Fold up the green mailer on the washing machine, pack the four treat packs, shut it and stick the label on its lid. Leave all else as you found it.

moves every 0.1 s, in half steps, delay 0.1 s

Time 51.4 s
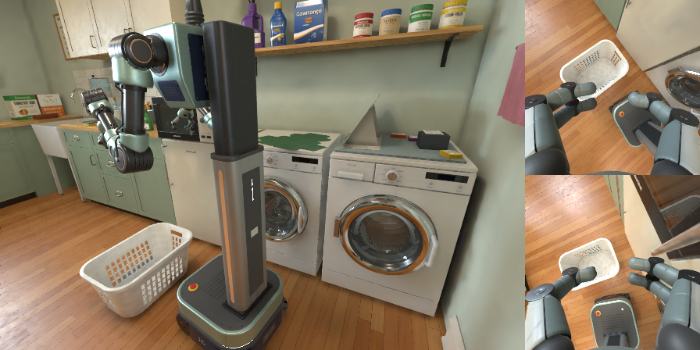C520 R383557610459586529573512567040t500471629i512528630m488528631e455551554 L341557518494587549593488534040t500529630i512472630m488472630e392552445

B466525445
R499500502 B472520455
B480514467
B489508481
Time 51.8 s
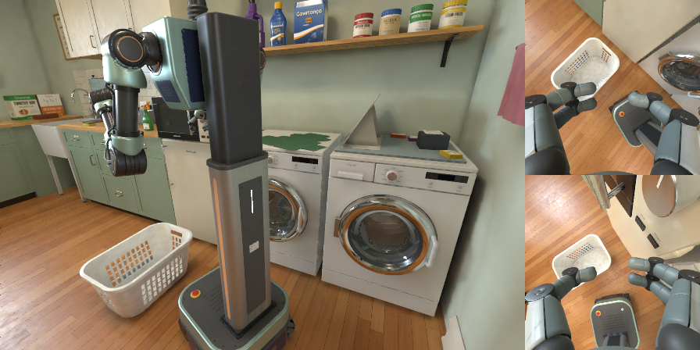C520 R408557603464586535583512555040t500471629i512528630m488528631e471551535 L352557518502587550598488518040t500529630i512472630m488472630e390552439

B496502492
B501498493
B504496486
B504495476
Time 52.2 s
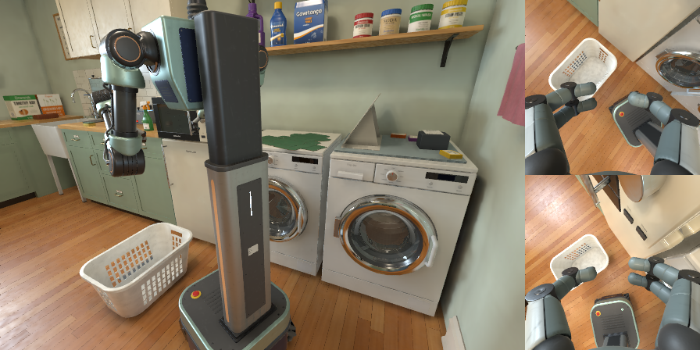C520 R413557603465586537585512552040t500471629i512528630m488528631e475551531 L354557521504587550598487515040t500529630i512472630m488472630e390552438

B505493466
B506492458
B507490451
B508489444
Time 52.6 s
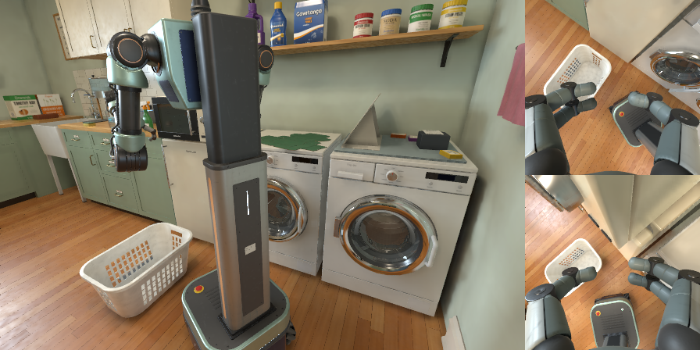C520 R429557611469586540590512542040t500471629i512528630m488528631e481551533 L361557536509587549599488504040t500529630i512472630m488472630e388552449

B510487437
B510486432
B511485428
B511484424
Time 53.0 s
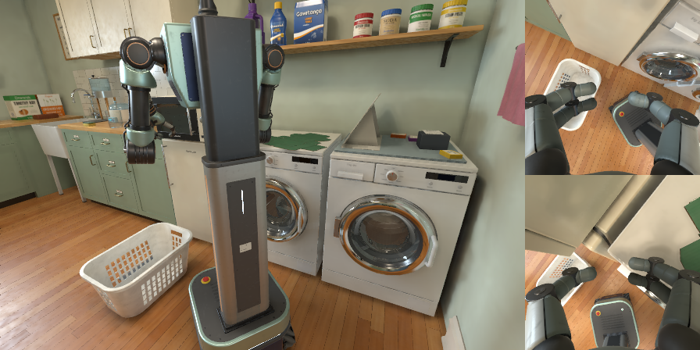C520 R459557622478586545596512524040t500471629i512528630m488528631e495551534 L378557561518587546598487484040t500529630i512472630m488472630e387552469

B512484421
B512483419
B511484420
B511483421
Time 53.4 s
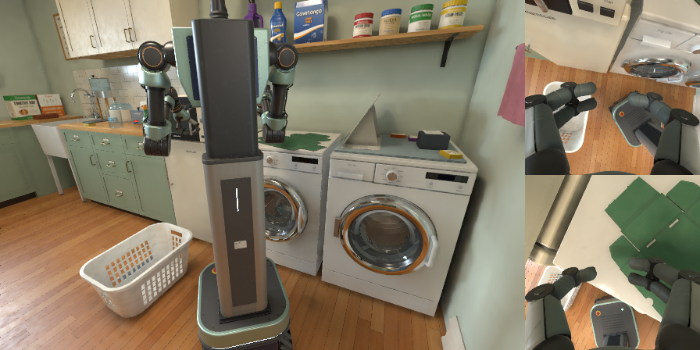C520 R498557626489586549599512500040t500471629i512528630m488528631e512551532 L405557587529587540591487461040t500529630i512472630m488472630e391552495

B511484422
B511485425
B511485427
B511486431
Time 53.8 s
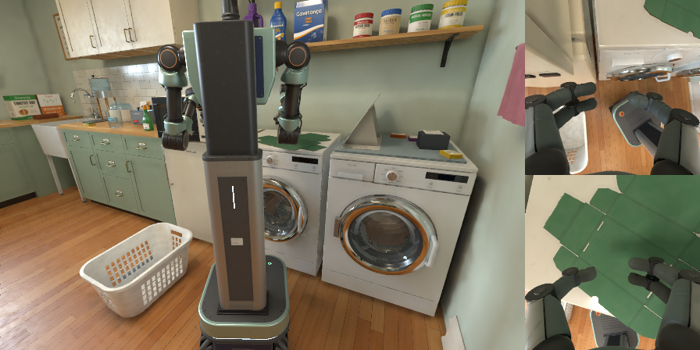C520 R537557620501586550596512476040t500471629i512528630m488528631e527551526 L437557604538587532580488441040t500529630i512472630m488472630e402552518

B509487439
B508488443
B507490451
B506492460
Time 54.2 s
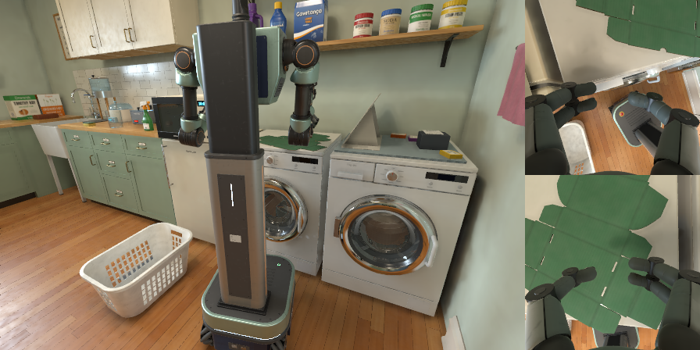C520 R565557610510586549590512459040t500471629i512528630m488528631e539551519 L464557612543587525567488427040t500529630i512472630m488472630e414552535

B505494468
B504496476
B503497485
hold
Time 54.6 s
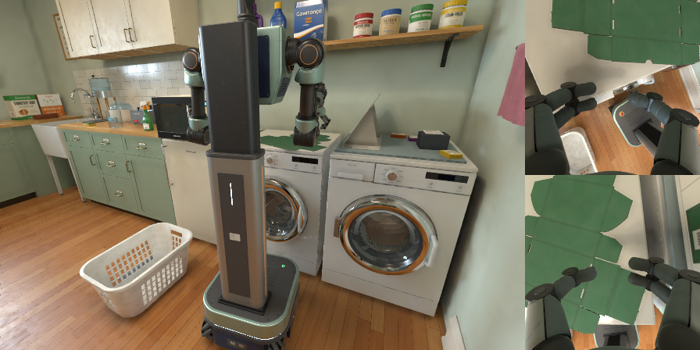C520 R578557603515586548586512451040t500471629i512528630m488528631e545551514 L477557615545587521561488422040t500529630i512472630m488472630e422552543

hold
hold
hold
hold
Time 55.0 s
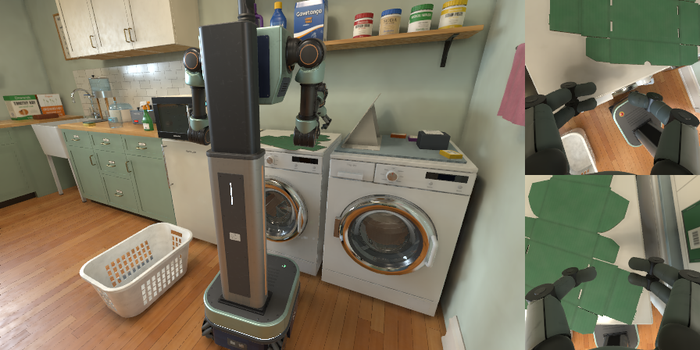C520 R578557603515586548586512451040t500471629i512528630m488528631e545551514 L478557615545587521560488421040t500529630i512472630m488472630e423552544

hold
R501522511 L527508528
R498546525500498500500 L553516558
R499560534 L569520571
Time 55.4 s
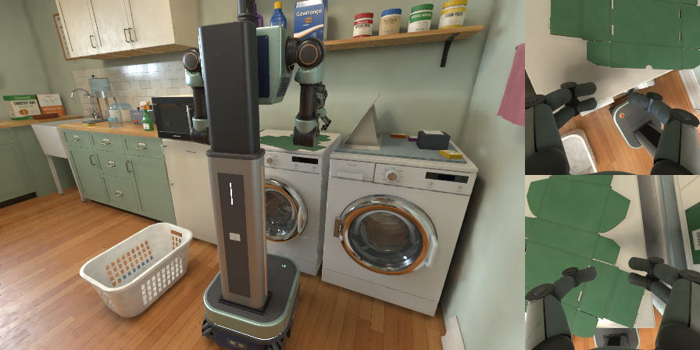C520 R578560605515586548586512451040t500471629i512528630m488528631e545551514 L482558619545587521560487421040t500529630i512472630m488472630e427552545

R501560534500498500500 L572522575
R499552529500498500500 L571522577502498501500
R497542522 L573522579
R496522511 L574522582
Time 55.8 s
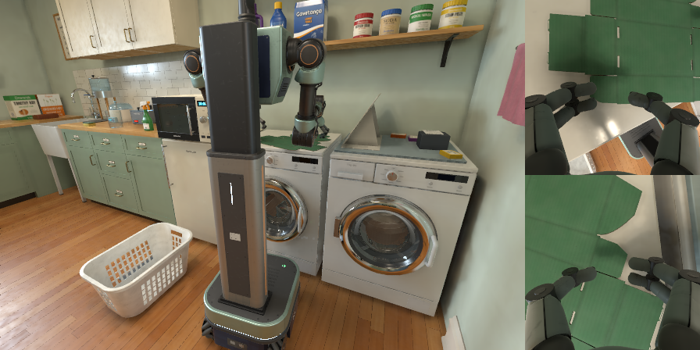C520 R578573612514587548587512452040t500471629i512528630m488528631e544551514 L498564636545587521561487421040t500529630i512472630m488472630e447549555

L574524582
R499498497 L574524582503496499500
L572522581
R501498498 L570522576
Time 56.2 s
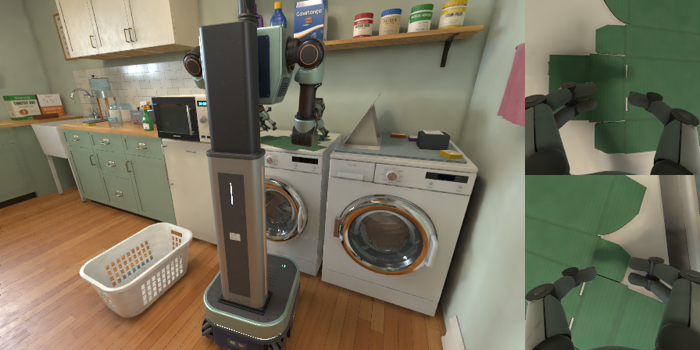C520 R578575613514587548587512452040t500471629i512528630m488528631e543551515 L514569654545587521561488422040t500529630i512472630m488472630e459541568

L565520572
L553516562
L547514554
L529508533
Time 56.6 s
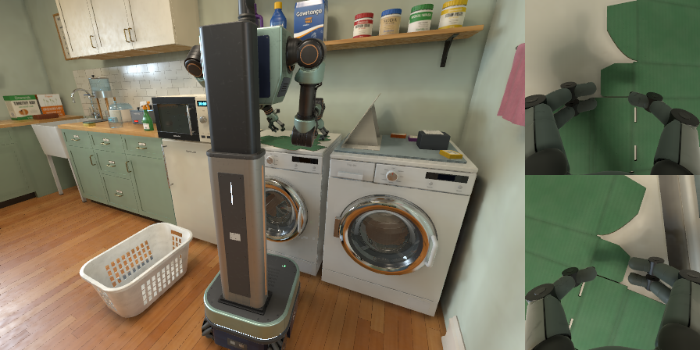C520 R578575613514587548587512452040t500471629i512528630m488528631e543551515 L528574669545587521561488422040t500529630i512472630m488472630e466527584

L510500514
hold
L496498499
hold
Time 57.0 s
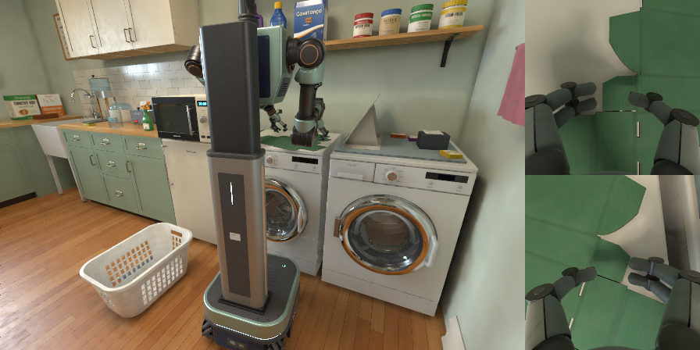C520 R578575613514587548587512452040t500471629i512528630m488528631e543551515 L531575672545587522562488422040t500529630i512472630m488472630e468520589

hold
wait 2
L497496497
hold
hold
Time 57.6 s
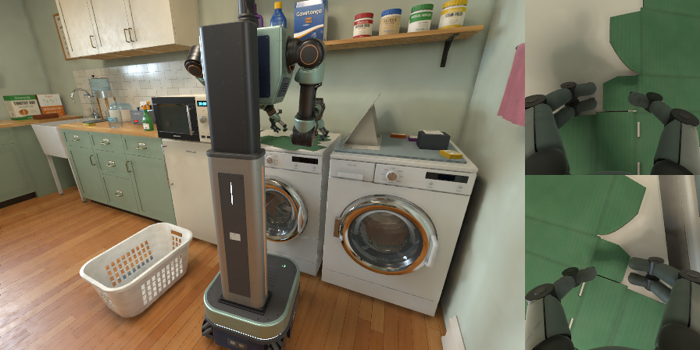C520 R578575613514587548587512452040t500471629i512528630m488528631e543551515 L531575673545587522562488422040t500529630i512472630m488472630e468520589

R499500497 L499502497
R499514497 L499518497
R496530499 L497532495
R487532500 L486532479
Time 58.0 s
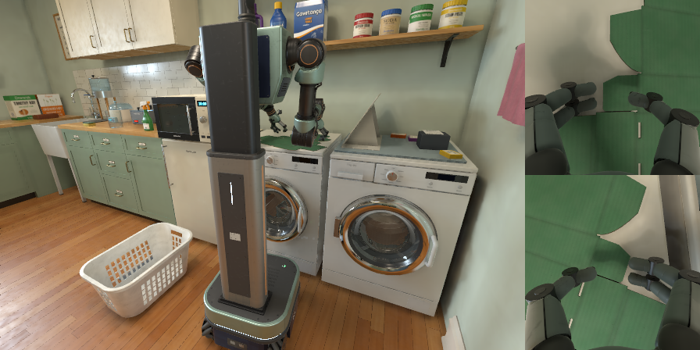C520 R578576613514587548587512452040t500471629i512528630m488528631e543551514 L531577673545587522562488422040t500529630i512472630m488472630e467520589

R478524501501496503500 L474520464499498497500
R483512507503492505500 L459508459497496497500
R491502514504490508500 L448502460495496496500
R496502520506488508500 L446500459493494496500
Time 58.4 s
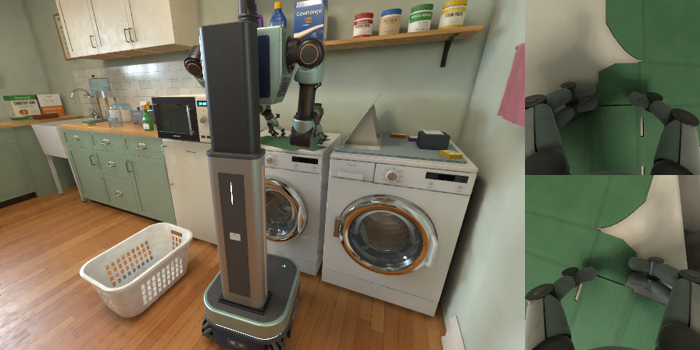C520 R575582614512586549588514455040t500471629i512528630m488528630e542551513 L526581667546586522563487423040t500529630i512472630m488472630e464529582

R494502523506486508500 L448500460493494496500m500500501
R492500525504486508500 L451500458494496494500
R491496522504488508500m500500502 L453502459494496494500
R497478514 L458502461495496496500
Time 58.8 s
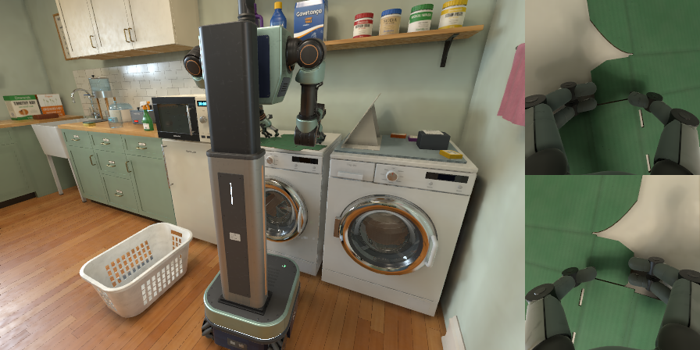C520 R574581619502585552591520464040t500471629i512528630m488528629e547550515 L515581658548585521565481426040t500529630i512472630m488472631e456539573

R506460508 L466498468495496496500
R508466503 L484478486
L497460501
L503466505
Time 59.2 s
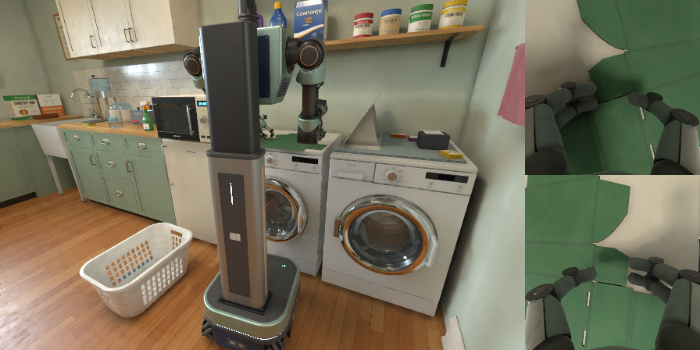C520 R574576621499585553592522467040t500471630i512528630m488528631e549550518 L508579652550584520566478429039t500529630i512472630m488473631e451544567

Rm500500499
hold
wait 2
R501498498 L500498500
R504498499 L504498499 B499502500
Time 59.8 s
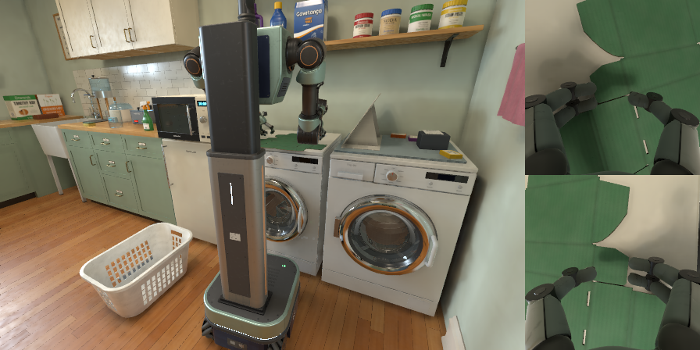C520 R575576621499585553592522467039t500471630i512528630m488528630e550549518 L508575653550584520566477429040t500529630i512472630m488472631e452543569

R512498502 L510498501 B497505500
R515498501 L516498501 B496508500
R517496499 L518496502 B495510500
R518496502 L519496500 B495510500
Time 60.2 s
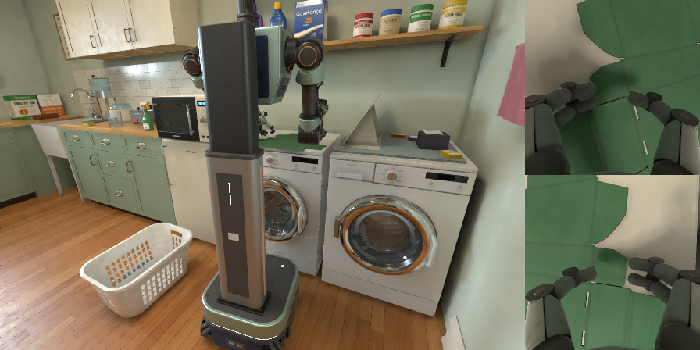C520 R575576621499585553592522467039t500471630i512528630m488528630e550549518 L509576653550585520566478429040t500529630i512472630m488472631e452542569

R516498503 L516498501 B495509500
R511498499 L511498499 B497506500
R507498498 L507498498
L503498499
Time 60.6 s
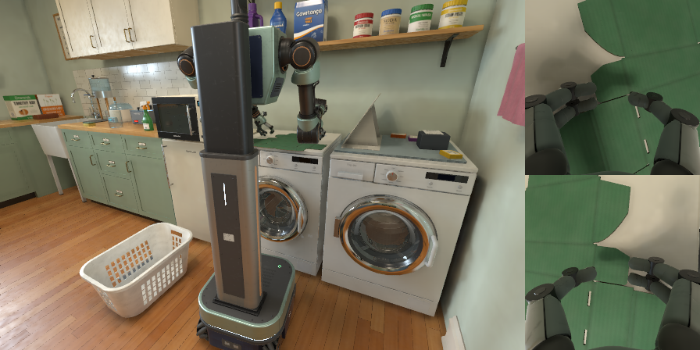C520 R574575621499585553592522467039t500471630i512528630m488528630e550549518 L508575653550584520566477429040t500529630i512472630m488472631e450541569

hold
hold
hold
hold
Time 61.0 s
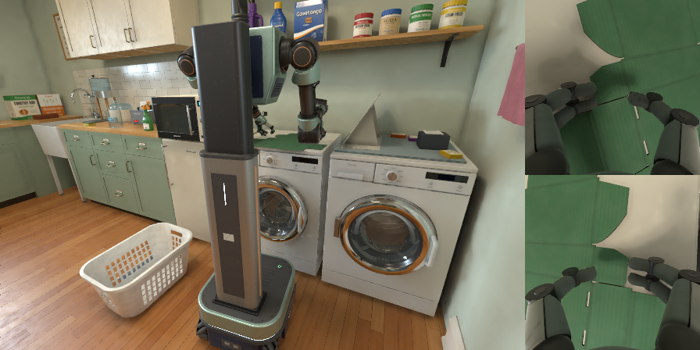C520 R575576621499585553592522467039t500471630i512528630m488528630e550549518 L509575654550584520566477429040t500529630i512472630m488472631e450541569

hold
hold
R517494531493502502500 L501472498t500496500i500503500m500504500
R533490566486504504500 L504448499501500498500t500488500i500512500m500512500
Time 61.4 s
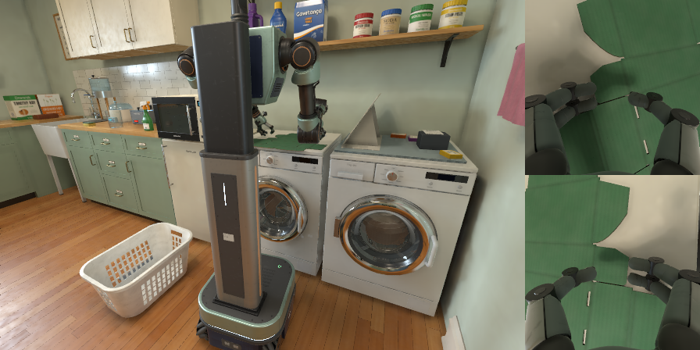C520 R575575621499585553592522467039t500471630i512528630m488528630e550549518 L508575653550584520566477429040t500529630i512472630m488472631e450541569

R542488582484504505500 L528452503502502494500m500512500
R542492582484504505500 L551470504502506488500t500491500i500510500m500506500
R541488575484504503500 L572488505502508482500m500505500
R534488564487504502500 L587508506503510478500t500504499i500501499m500503499
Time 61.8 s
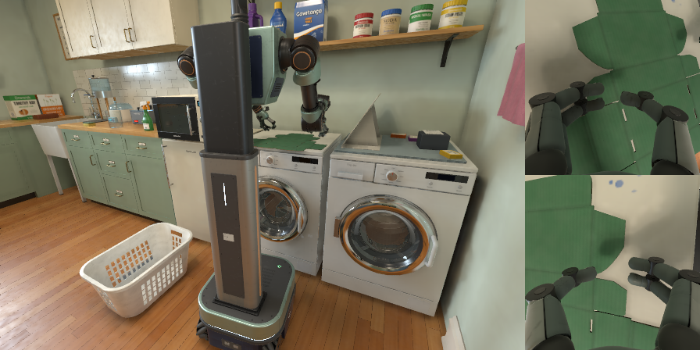C520 R583574637497590543590521462039t500471630i512528630m488528630e558537538 L514567654554582519564475427018t500518630i512483631m488483631e454538571

R523490544491502501500 L593522506506512477500t500503499i500501500
R509496518 L592526508506510477500t500501499i500502500m500502499
L584524507503508478500t500494497i500505498m500505498
L572520505504508482500t500498500i500501500m500501500
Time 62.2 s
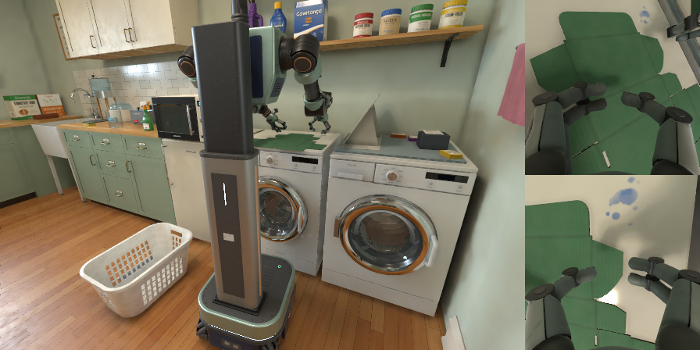C520 R589573647496593536589520459039t500471630i512528630m488528630e562523551 L534570656568572517553468422017t500519629i512485630m488486630e460533574

L546512503504506489500t500495499i500503499m500503499
L516504501502502494500t500500502i500498501m500497501
L503500499i500498501
hold
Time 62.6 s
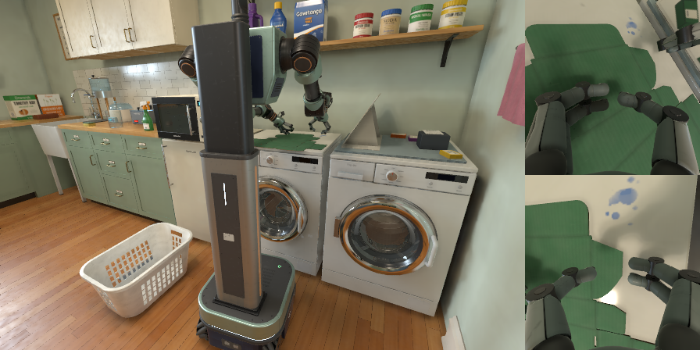C520 R589573647496593537589520459039t500471630i512528630m488528630e562524551 L546574657575565515547464419010t500515628i512488629m488488630e463528579

hold
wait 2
R497496497
hold
hold
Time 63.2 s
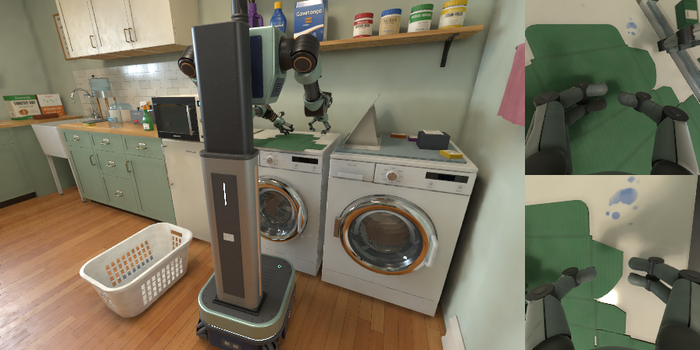C520 R588573647496593537589520459039t500471630i512528630m488528630e562524551 L546574657575565515547464419013t500516629i512486630m488485630e463528579

hold
R497512501498500499500 L499510497
R496526505497502497500 L499524497
R494530506 L499524497
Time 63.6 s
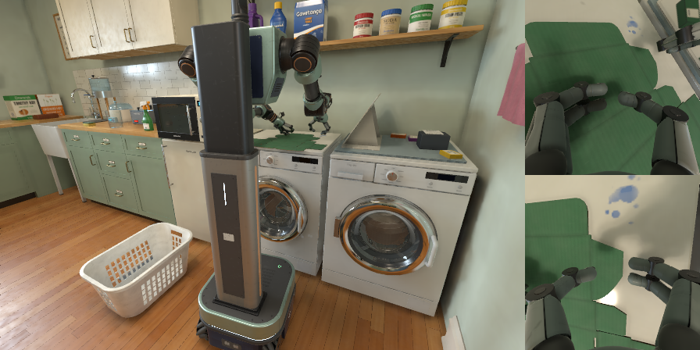C520 R588575647497593536589519458039t500471630i512528630m488528630e562523551 L546576657575565515547464419013t500516629i512486630m488485630e463528579

R494528506499502496500 L501516498
R495524503 L501512498
R494516500 L501514496
R491508503 L501514496
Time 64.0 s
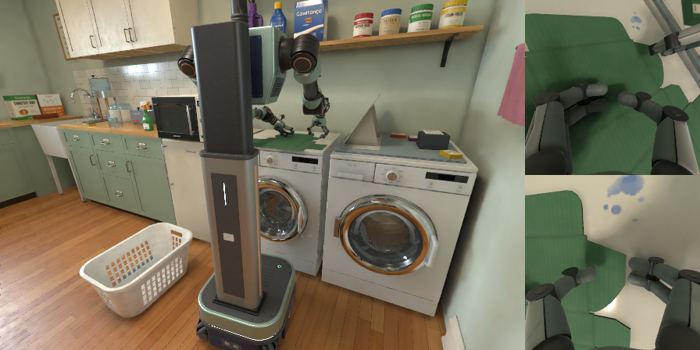C520 R587581649499594535589517457039t500471630i512528630m488528630e560522553 L546579658575565515547465419012t500516629i512486630m488487629e463526580

R487504506 Lm500498502
R486500510 Lm500497503
R484498509 Lm500496504
R487500506m500497500 Lm500495504
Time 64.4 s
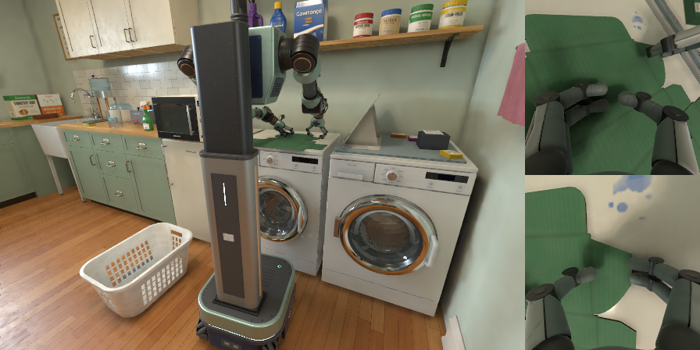C520 R585582650500594535589516457041t500471630i512528630m488531631e559521554 L546579658574565516548466419012t500516630i512486630m488488629e463526581

hold
R493498502m500493500 Lm500495504
R493496502m500492499 Lm500494504
R493494502m500490499
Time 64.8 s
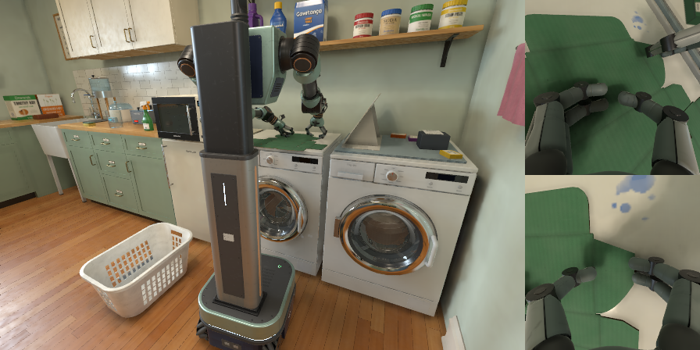C520 R584581650500594535589516457043t500471630i512528630m488534632e559520555 L546579658574565516548466419012t500516630i512486630m488488630e463526581

R496490501m500489498
R493486502m500488497
R493482502m500487496 Lm500493504
R491480503m500487496
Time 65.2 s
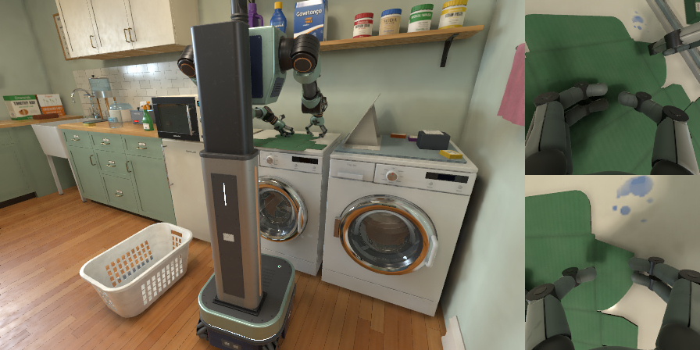C520 R584579650500594535589516457042t500471630i512528630m488533632e559520555 L546579658574565516548466419012t500516630i512486630m488487630e463526581

R491480503m500486495
R488480504
R486482504m500487495 Lm500493503
R484484505m500487495
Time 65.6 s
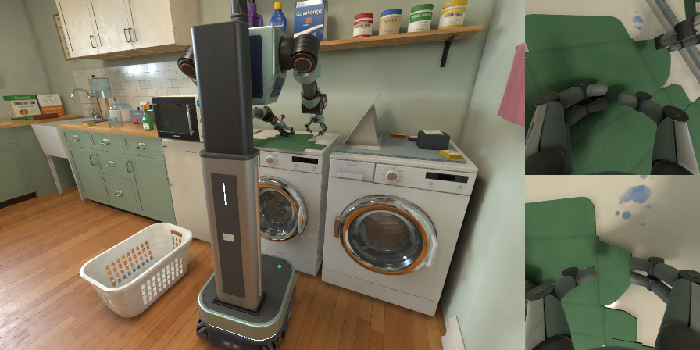C520 R584575651500594535589516457040t500471630i512528630m488530631e559520555 L546579658574565516548466419013t500516630i512486630m488487631e463526581

R483486507 Lm500493503
R481486506
R484490505 Lm500493503
R501506492501498504500m500493498
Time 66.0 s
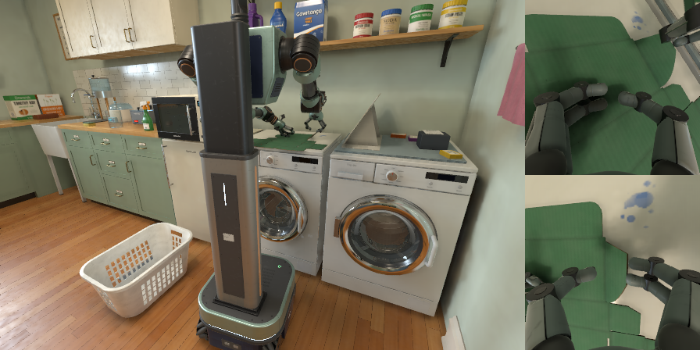C520 R582571652500594535589516457038t500471630i512528630m488524628e558520556 L546579658574565516548466419013t500516630i512486630m488486631e463526581

R520520479502498507500m500495499
R527532475m500499501
R525530481501500503500m500507503 L498514493
R512522489m500508503
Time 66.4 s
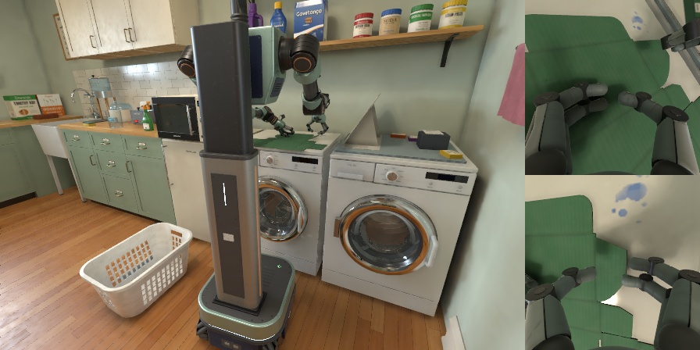C520 R586576648497593536589519459035t500471630i512528630m488519628e560522553 L546579658574565516548466419013t500516630i512486630m488486631e463526581

Rm500507502
Rm500504501
hold
hold
hold
